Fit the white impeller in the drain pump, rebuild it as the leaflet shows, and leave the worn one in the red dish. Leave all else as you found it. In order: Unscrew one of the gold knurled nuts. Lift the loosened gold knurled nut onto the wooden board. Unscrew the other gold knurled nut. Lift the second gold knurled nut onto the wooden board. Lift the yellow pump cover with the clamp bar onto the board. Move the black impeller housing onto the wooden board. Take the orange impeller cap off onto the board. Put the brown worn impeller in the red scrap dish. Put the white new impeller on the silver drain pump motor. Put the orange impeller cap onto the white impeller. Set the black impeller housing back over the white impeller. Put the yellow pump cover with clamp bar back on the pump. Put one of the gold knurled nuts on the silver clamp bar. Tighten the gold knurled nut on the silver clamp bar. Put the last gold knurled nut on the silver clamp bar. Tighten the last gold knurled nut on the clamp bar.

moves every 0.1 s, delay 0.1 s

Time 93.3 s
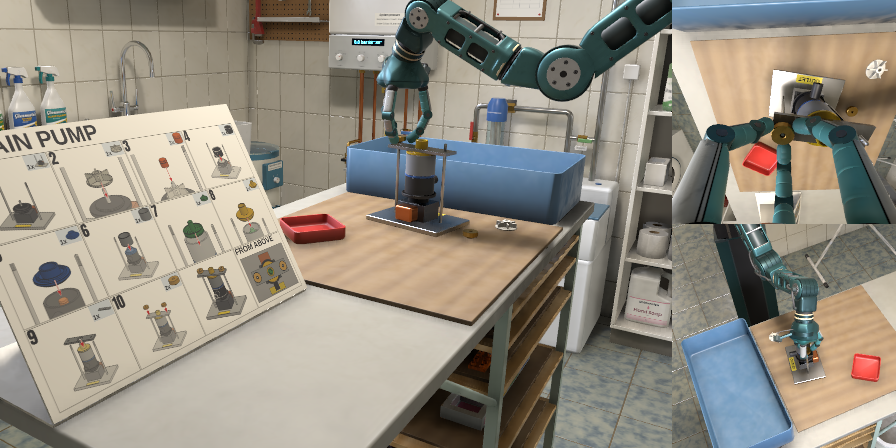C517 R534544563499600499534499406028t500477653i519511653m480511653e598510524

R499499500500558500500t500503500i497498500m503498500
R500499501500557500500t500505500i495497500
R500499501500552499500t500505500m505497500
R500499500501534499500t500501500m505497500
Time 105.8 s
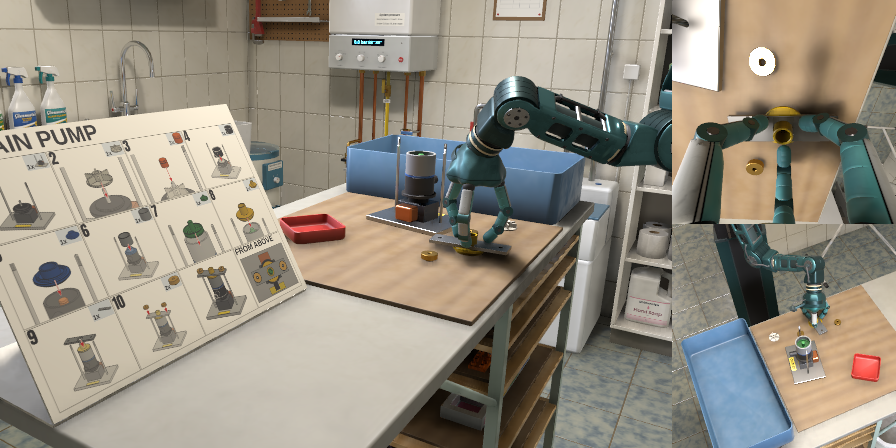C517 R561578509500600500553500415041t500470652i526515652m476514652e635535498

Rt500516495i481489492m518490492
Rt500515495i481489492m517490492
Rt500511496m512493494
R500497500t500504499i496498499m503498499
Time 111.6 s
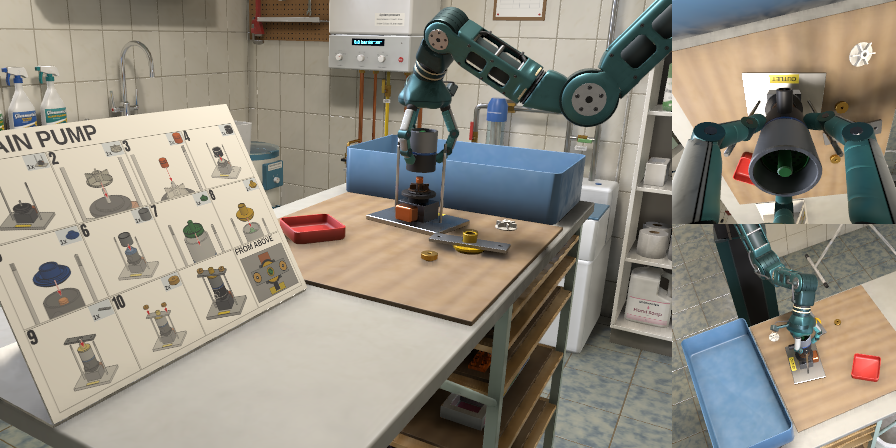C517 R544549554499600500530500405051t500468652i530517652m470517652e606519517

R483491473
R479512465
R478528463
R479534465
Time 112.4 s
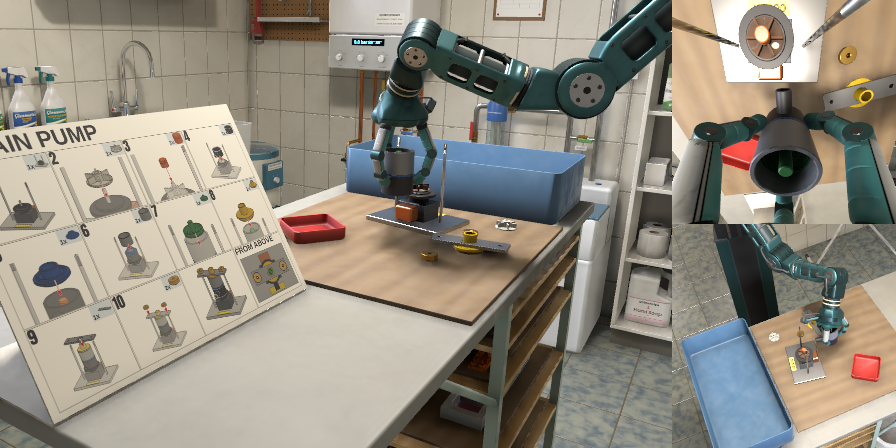C517 R529560529500600500530500405050t500469652i530517652m470517652e599515506

R488535481
R493529488
R497521495
R499515498t500511496i484491494m517491494
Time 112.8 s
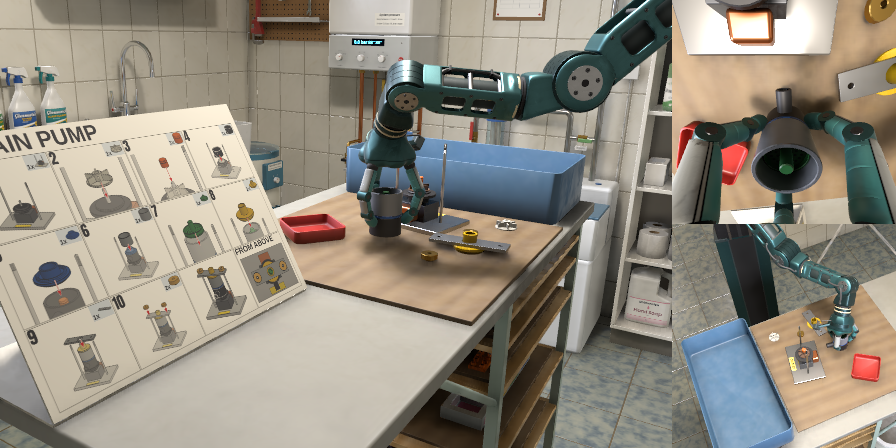C517 R524575521500600500530500405050t500469652i530518652m470517652e595512502

R500507500t500504499i494497499m506497499
Rt500499500i500500501m499500500
R501503500t500499500i501500500
Rt500498500i501501500m499501500
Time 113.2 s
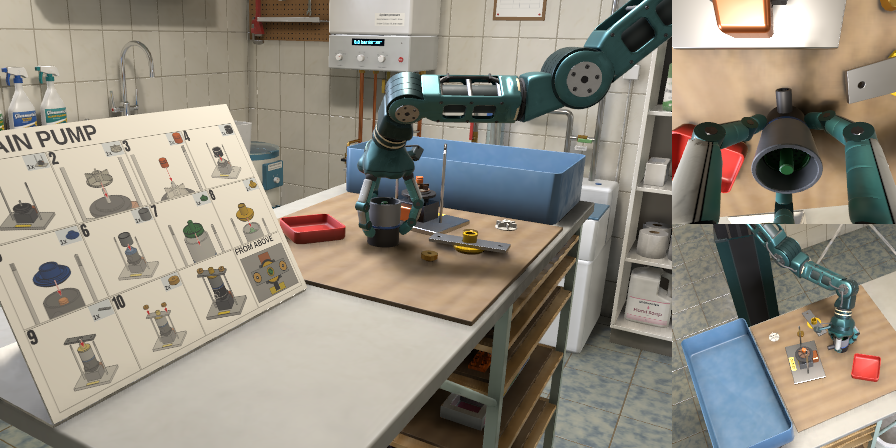C517 R524578521499600500531500405053t500468652i531518652m469518653e594511502

Rt500498500i502501500m499501500
Rt500493500i505503500m495503500
Rt500489500i508505500m492505500
Ri506504500m494503500
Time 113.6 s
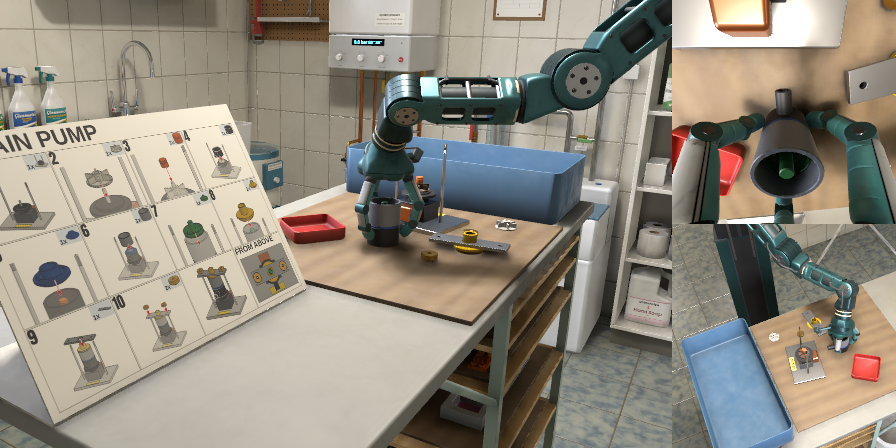C517 R524579521500600500530500405059t500464652i534520652m467519653e595511502

Ri503502500
hold
hold
R500487500
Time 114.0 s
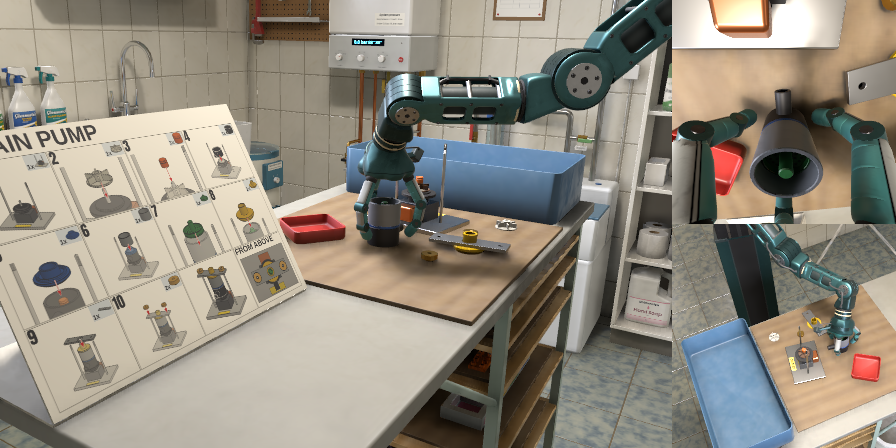C517 R524579521500600500530500405073t500455652i539523652m461522652e595511502

R500472500
R500457500
R501449501t500502500i498499500m502499500
R504446506t500508500i493496500m507496500
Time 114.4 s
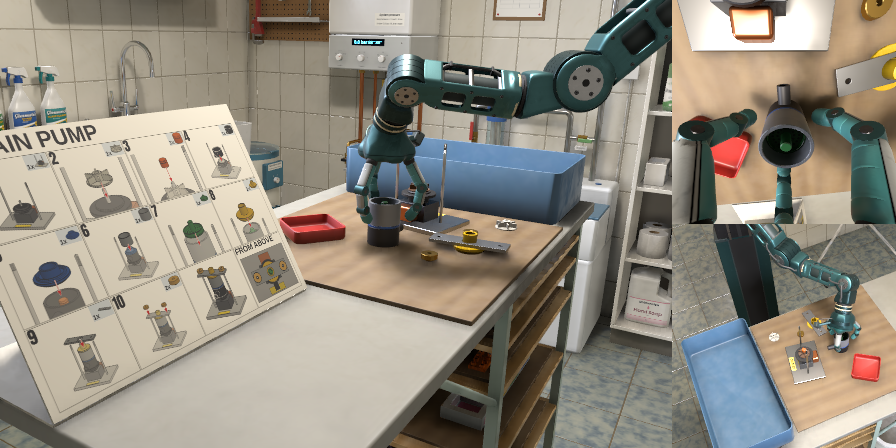C517 R524569521499600500530500405073t500455652i539523652m461522652e595512502

R508449514t500511500i490494500m510494500
R515456525t500511500i490494500m510494500
R521463535t500511500i489494500m511494500
R526472542t500511500i490494500m511494500
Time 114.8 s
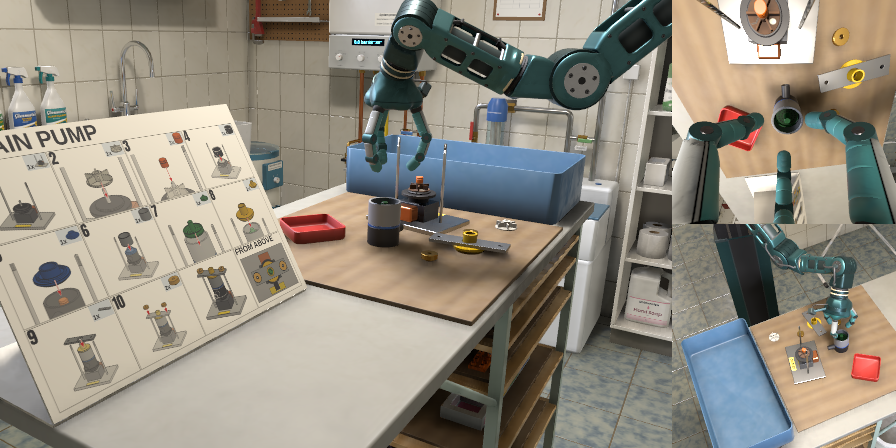C517 R527547526499600500531500405053t500466652i531518653m470517653e595512505

R527478544t500501500i497498499m503498499
R527484544t500506498i491495496m509495496
R526489542t500504500i496498500m503498500
R520498532t500504499i496497499m505497499
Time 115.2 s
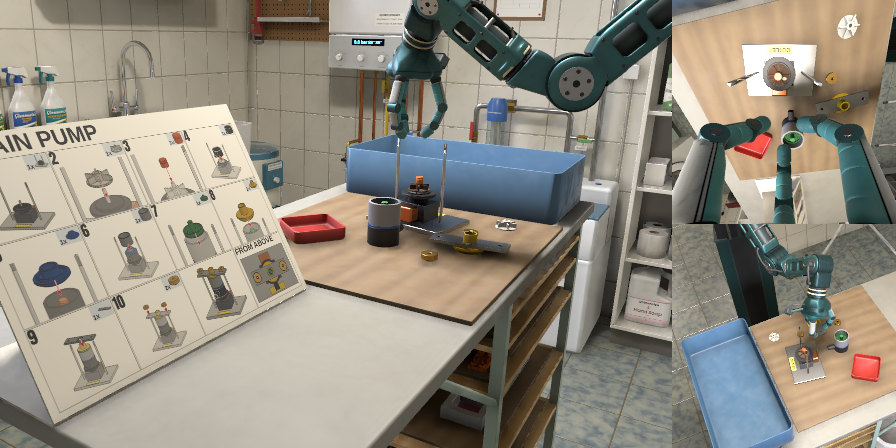C517 R538537544499600500530500405034t500474652i522513651m479512651e599514514

R512504520t500508497i490494496m510494496
R505505509t500499501i501501501m499501501
Rt500503500i496498499m503498499
Rt500497502i505503503m494503503
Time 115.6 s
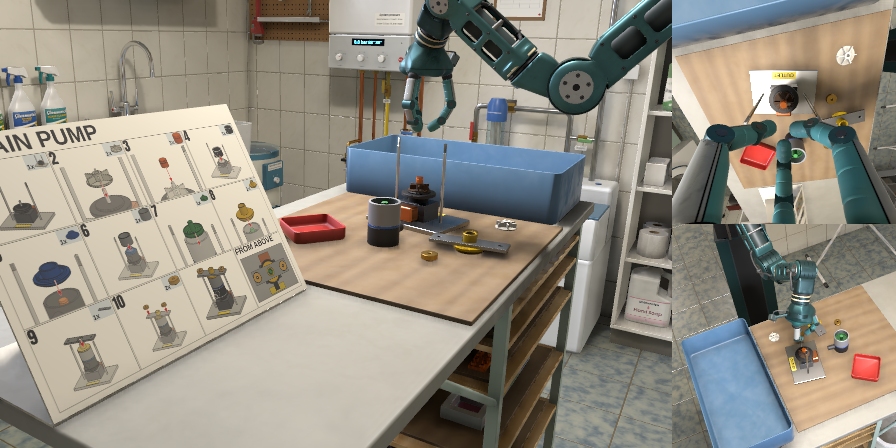C517 R544538554499600499531500405017t500481650i514508649m487508649e602515519

R500500500t500502499i497498499m503498499
Rt500498501i504502502m496502502
hold
hold
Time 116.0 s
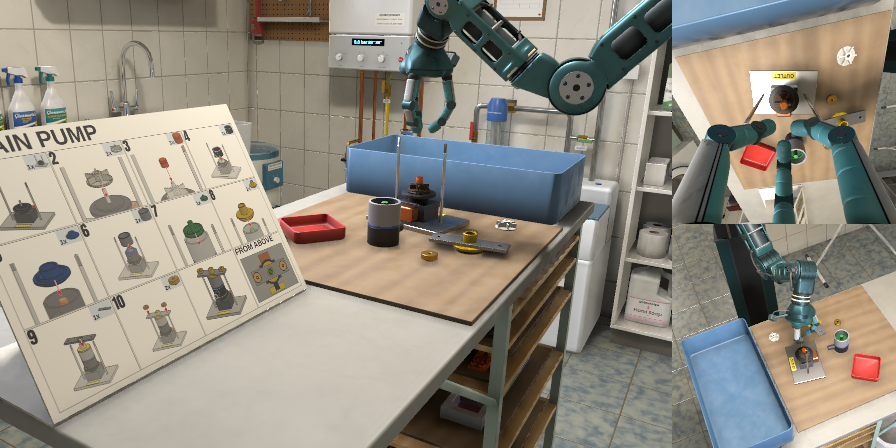C517 R544538554500600500531500405020t500480651i516509651m485509651e602515519

hold
R500510500
R500522500500499500500
R500534500
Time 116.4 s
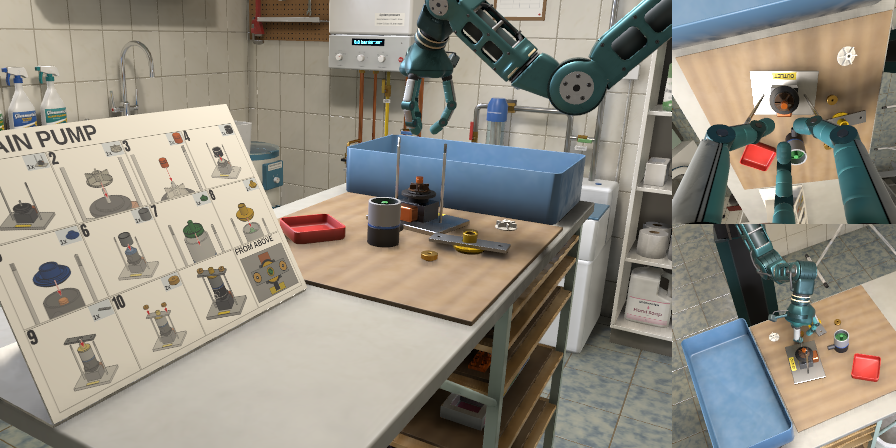C517 R544539554499600500530500405026t500478652i519511652m481511652e602516519

R500539501
R500540500
R500536500
R500526499
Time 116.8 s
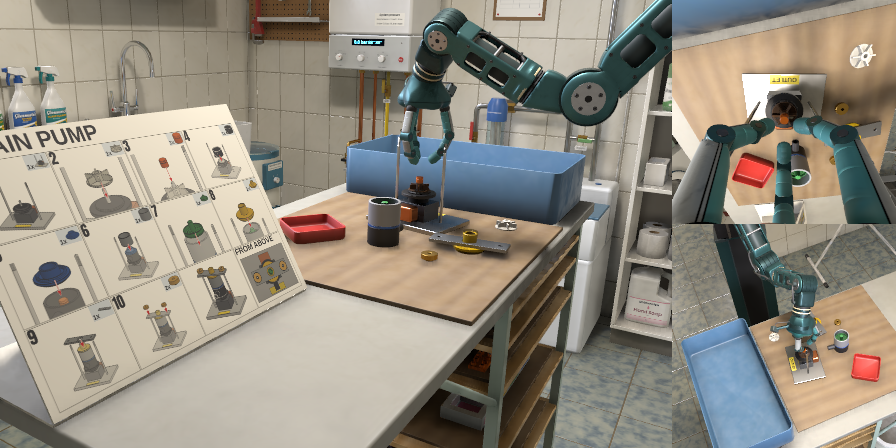C517 R544554554500600500531500405027t500478652i519511652m481511652e607520517

R501518500
R500508500
hold
hold
